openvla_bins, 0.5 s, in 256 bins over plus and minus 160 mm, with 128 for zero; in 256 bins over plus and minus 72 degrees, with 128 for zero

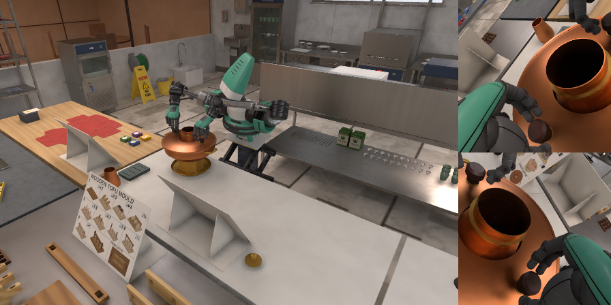R -318 -145 1820, -1 87 49, -7 49 -87, 36, tips 15 21 124, 23 72 125, 6 73 125, -10 41 62, -22 40 56. L -154 -85 1707, 1 87 49, 89 -23 39, 37, tips 15 -21 125, 23 -73 126, 6 -73 126, -10 -40 64, -22 -39 58. Base. Camera 981, 0 -88 -48

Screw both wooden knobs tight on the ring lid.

128 128 129 128 36 77 98 128 128 128 128 128 128 128 128 128 128 128 131 128 128 130 127 129 127 127 35 77 99 128 128 128 128 128 128 128 128 128 128 128 129 128 128 129 128 128 128
